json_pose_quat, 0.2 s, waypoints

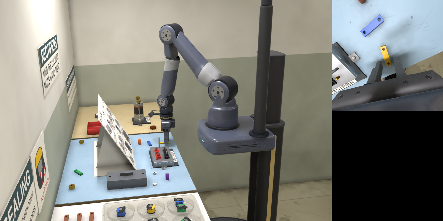R 301 -206 20, 1 0 -100, -23 -97 0, 32. Base. Camera 562 1568 771, -14 -94 -31, -99 15 -2
{"arm": {"position": [0.301, -0.206, 0.020], "rotation": [0.002, 0.994, -0.113, 0.004], "gripper": 0.032}, "base": [0.000, 0.000, 0.000]}

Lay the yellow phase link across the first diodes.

{"arm": {"position": [0.300, -0.205, 0.013], "rotation": [0.002, 0.994, -0.113, 0.005]}}
